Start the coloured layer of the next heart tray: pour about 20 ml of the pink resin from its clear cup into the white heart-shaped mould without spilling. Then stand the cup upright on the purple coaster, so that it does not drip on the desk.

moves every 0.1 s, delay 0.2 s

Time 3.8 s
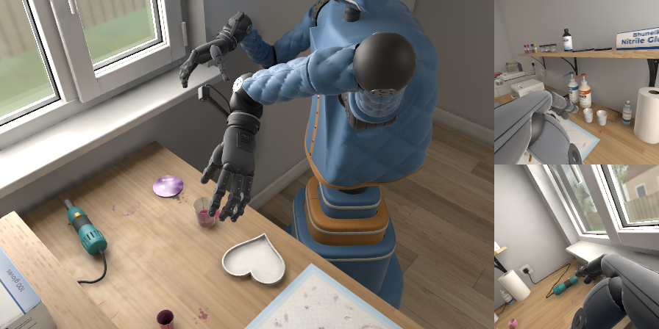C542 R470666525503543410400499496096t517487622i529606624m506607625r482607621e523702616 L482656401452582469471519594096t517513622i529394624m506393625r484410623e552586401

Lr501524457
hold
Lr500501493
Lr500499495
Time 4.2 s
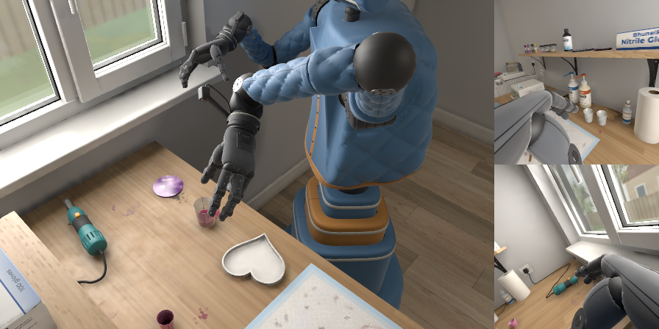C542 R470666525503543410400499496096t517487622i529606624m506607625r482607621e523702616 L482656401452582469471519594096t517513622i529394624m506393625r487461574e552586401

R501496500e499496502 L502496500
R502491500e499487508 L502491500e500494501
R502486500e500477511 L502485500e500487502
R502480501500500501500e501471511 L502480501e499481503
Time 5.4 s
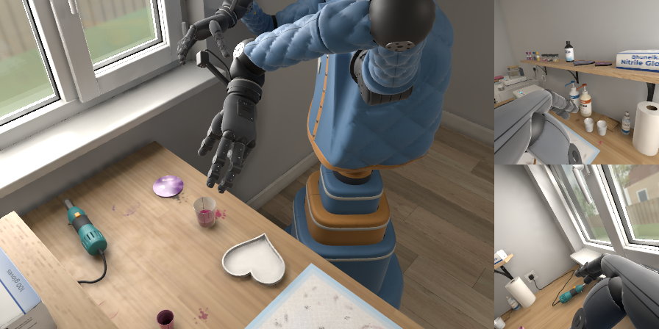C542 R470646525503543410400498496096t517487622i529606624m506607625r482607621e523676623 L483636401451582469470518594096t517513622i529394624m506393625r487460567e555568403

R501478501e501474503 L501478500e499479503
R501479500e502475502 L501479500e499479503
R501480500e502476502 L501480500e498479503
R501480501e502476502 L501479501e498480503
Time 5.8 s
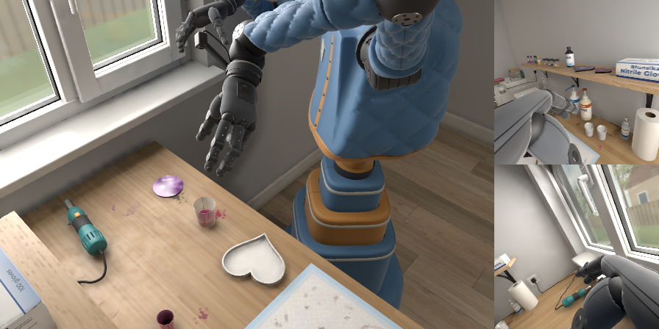C542 R470636525503543410400498496096t517487622i529606624m506607625r482607621e524662625 L483626401452582469470518594096t517513622i529394624m506393625r487460567e556556404

R501480501e502476502 L501480501e498480502
R501480501e502475502 L501480500e498479502
R500481501e502475503 L501480500e497479503
R500484500e503477503 L501483501500500499500e495480503
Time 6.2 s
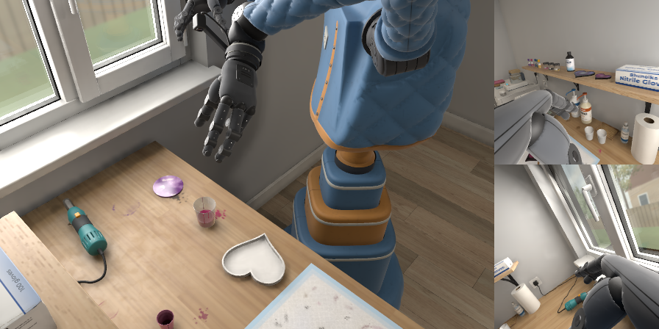C542 R470629525503543410400498496096t517487622i529606624m506607625r482607621e524654626 L483619401451582469470518594096t517513622i529394624m506393625r487460567e556549405

R501489500e502483502 L501489501e495486503
R501495501500500499500e501491502 Le496494502
Re499498501 L501499500
hold
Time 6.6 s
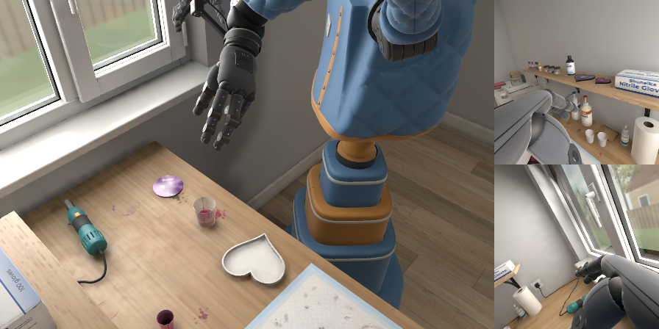C542 R470624525503543410400499496096t517487622i529606624m506607625r482607621e526644628 L483614401452582469470519594096t517513622i529394624m506393625r487460567e554541406

R502498500
hold
hold
L502500501501500501500
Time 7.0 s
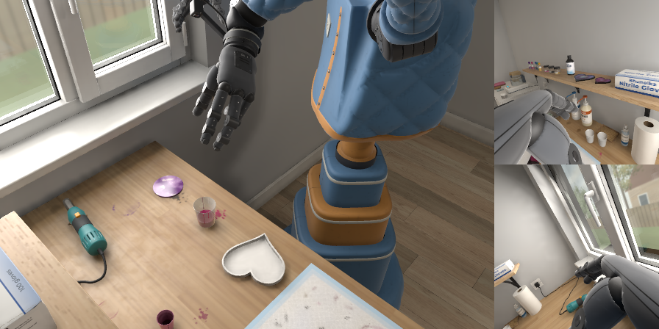C542 R470624525503543410400499496096t517487622i529606624m506607625r482607621e526644628 L482614401452582469471519594096t517513622i529394623m506393625r487460567e555541406

L502504501503499501500
L502509501507498502500
L503513502510496502500e500506493
L504518503514495503500e501508491
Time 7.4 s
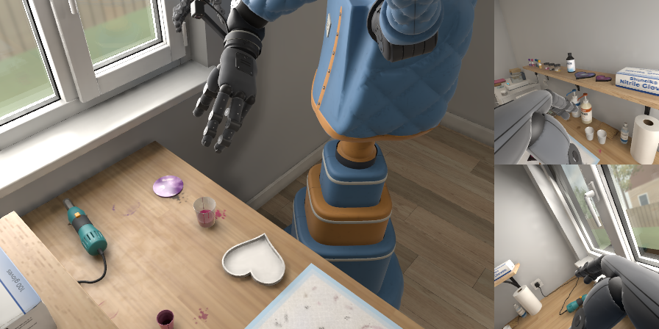C542 R470624525503543410400499496096t517487622i529606624m506607625r482607621e526644628 L483615401452583471469515594096t517513622i529394623m506393625r487460567e555542405

L504523505517493504500e502512487
L505526507520491505500e502516484
L505529510523490506500e504519482
L505531513526488506500e505522480
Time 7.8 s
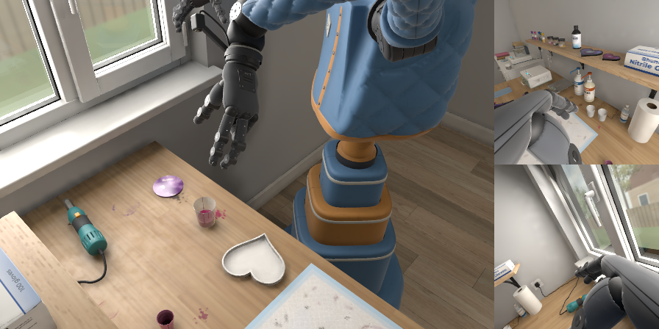C542 R470624525503543410400499496096t517487622i529606624m506607625r482607621e526644628 L484625403449585485461492592096t517513622i529394623m506393625r487460567e556546401

L506533517529485506500e506526479
L505532521532482506500e507529479
L504531525534479506500e509533478
L503529527536477505500e510536479
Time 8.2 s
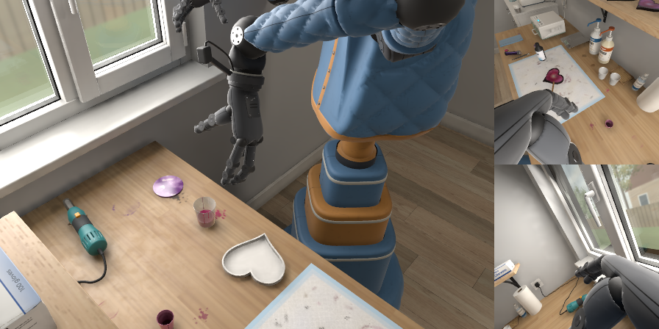C542 R470624525503543410400499496096t517487622i529606624m506607625r482607621e526644628 L485639410441580508446454570096t517513622i529394623m506393625r487460567e558555392

L502526529538474504500e511539480
L499521531540471503500e512541482
L497517532541469502500e514544484
L495513530542467500500e515547487
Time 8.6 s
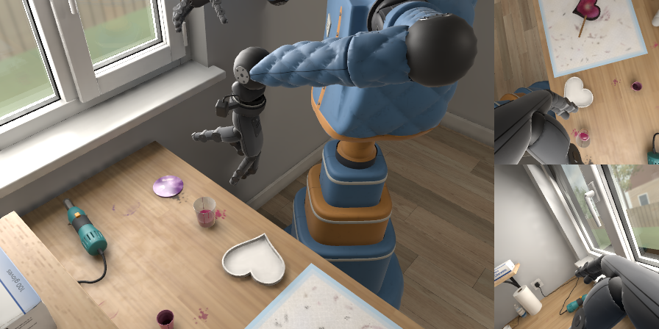C542 R470623525503543410400499496096t517487622i529606624m506607625r482607621e526644628 L485651423429566525435425512096t517513622i529394623m506393625r487460567e563571383

L493509527543466498500e516550490
L491505524544465496500e517552493
L490503519545464493500e518552497
L488503513546464491500e519553501
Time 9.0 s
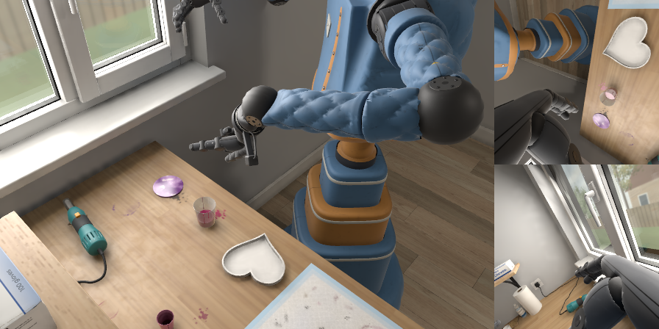C542 R470623525504543410400499496096t517487622i529606624m506607625r482607621e526644628 L481657435417551521449443435096t517513622i529394623m506393625r487460567e569590377

L488504507546464490500e520553505
L488505502546464488500e520552509
L489508497546465487500
L491512494546466486500
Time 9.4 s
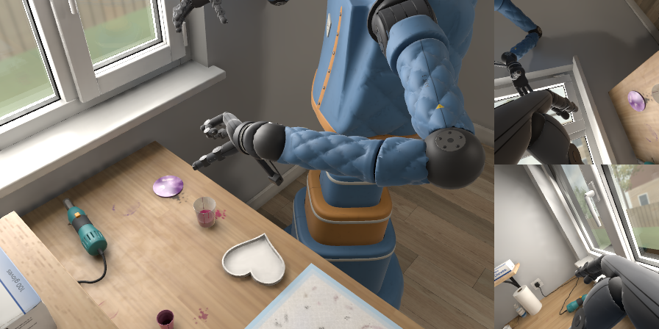C542 R470624525504543410400499496096t517487622i529606624m506607625r482607621e526644628 L474660439416554508502517402096t517513622i529394623m506393625r487460567e579618378

R501499501 L493517491545468486500
L496521490544469486500
L499525490542470485500
L502529491540471485500e515535526
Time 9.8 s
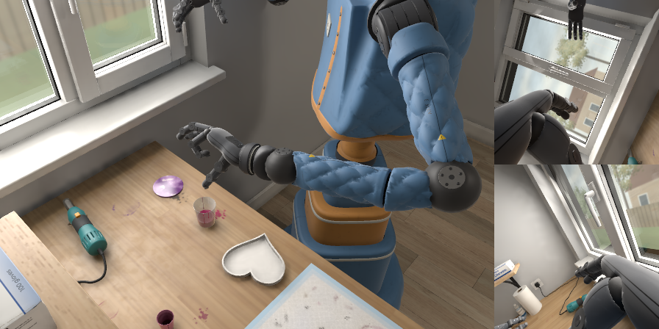C542 R470623525503543410400499496096t517487622i529606624m506607625r482607621e526644628 L471666436424564509547564439096t517513622i529394623m506393625r487460567e586633384

L505532493538473486500e514533527
L507533496536475487500e513530528
L510534500534476487500
L511533503531478487500
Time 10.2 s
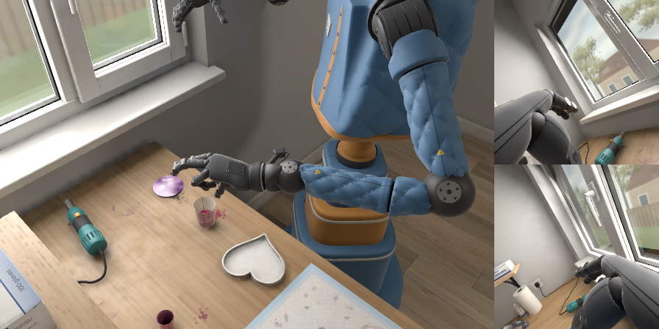C542 R470624525503543410400499496096t517487622i529606624m506607625r482607621e526644628 L472680433433572520574567508096t517513622i529394623m506393625r487460567e593650396

L513532505528480487500e508519524
L513530507525482488500e506515521
L513527509521485490500e506514521
L512523509518487491500e505512520
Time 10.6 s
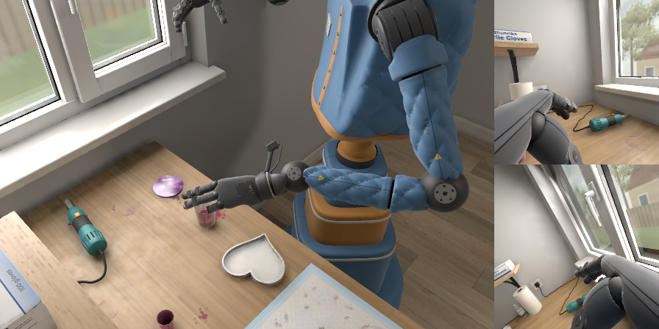C542 R470624525503543410400499496096t517487622i529606623m506607625r482607621e526644628 L477695434438571533573536558096t517513622i529394623m506393625r487460567e598660408

L511519509516489492500e504509517
L509515509513491494500e503507513
L508511507509493495500e501506510
L506507505506495496500e501504507
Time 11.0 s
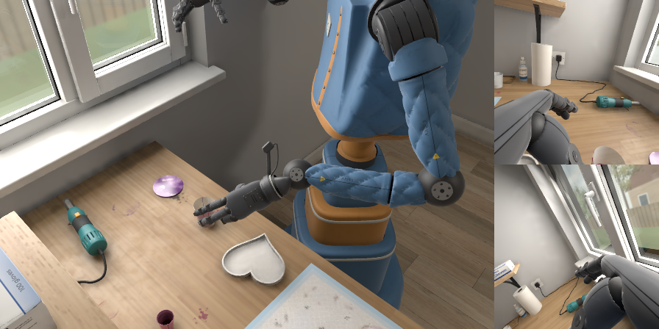C542 R470623525503543410400499496096t517487622i529606624m506607625r482607621e526644628 L482705439440569541563509577096t517513622i529394623m506393625r487460567e601665417

L503503503e500502503
hold
L501498500500500500500
hold
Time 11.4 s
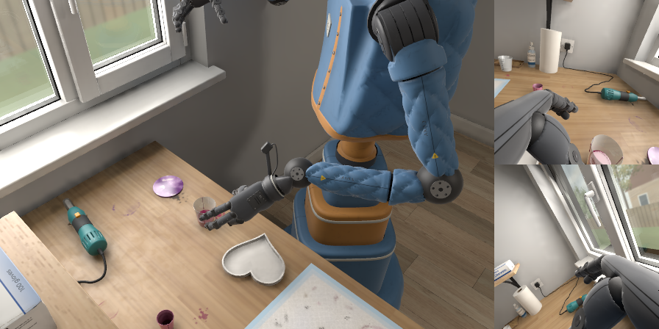C542 R470624525503543410400499496096t517487622i529606624m506607625r482607621e526644628 L483709441441568543558500581096t517513622i529394623m506393625r487460567e601667420

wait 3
L501498500
hold
hold
L497503503t500499500i500501500m500501500
L492508507t500495501i500504501m500505500
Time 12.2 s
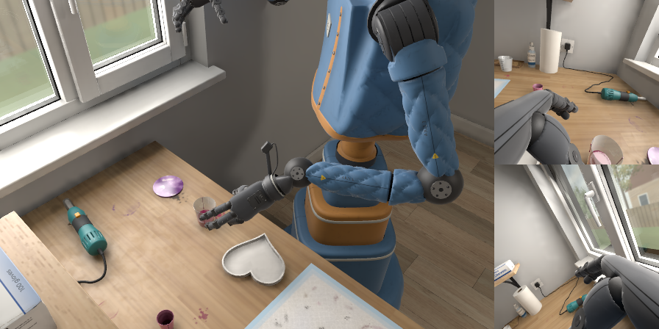C542 R470623525503543410400499496096t517487622i529606624m506607625r482607621e526644628 L483708441441568543558500581096t517513622i529394623m506393625r487460567e601667420

L488514510t500494502i500505501
L485517512t500493502i499508501m500505500
L485518512t500495501m500505500
L486516511i500505500m500505500
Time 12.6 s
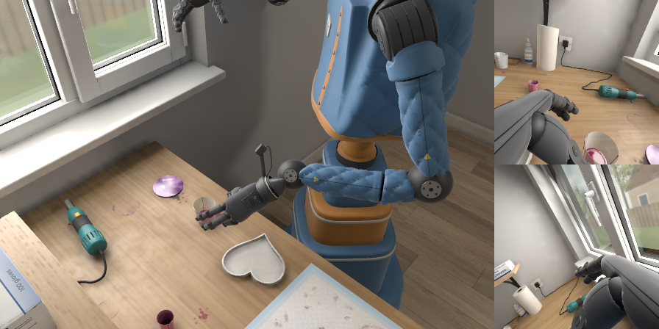C542 R470624525503543410400499496096t517487622i529606623m506607625r482607621e526644628 L479713444441568543558500581093t517508623i529399625m506398625r487460567e598670423

L489513510t500497500i500504500m500505500
L491510508t500497500i500504500m500505500
L493508505t500496500i500504500m500505500
L495505504i500504500m500505500
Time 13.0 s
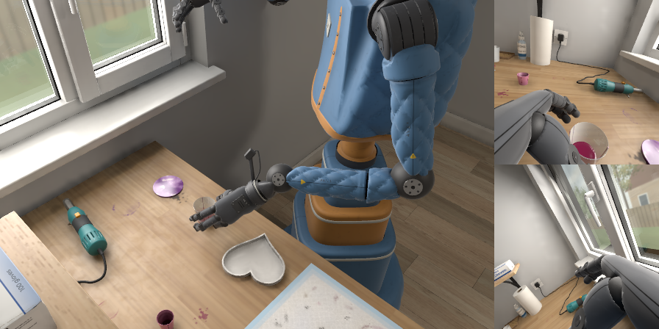C542 R470623525503543410400499496096t517487622i529606624m506607625r482607621e526644628 L473720448441568543559500581081t517503624i528406625m506404625r487460567e592674431

L498502502t500497500i500504500m500505500
Lt500497500i500504500m500505500
Lt500497500i500504500m500505500
Lt500497500i500504500m500505500
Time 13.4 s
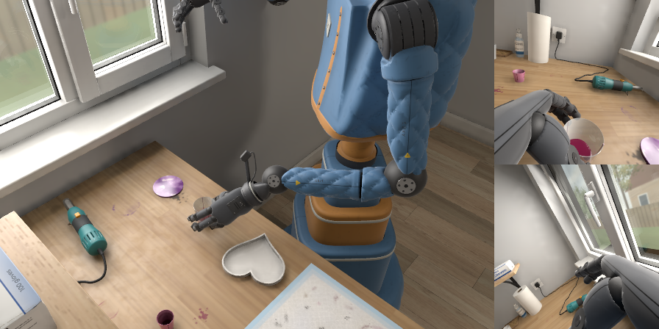C542 R470623525503543410400499496096t517487622i529606623m506607625r482607621e526644628 L471723450441568543559500581072t517499624i527411625m506410624r487460567e589676433

Lt499497500i500504500m500505500
Li500504500m500505500
Lt500497500i500505500m500505500
Li500505500m500505500
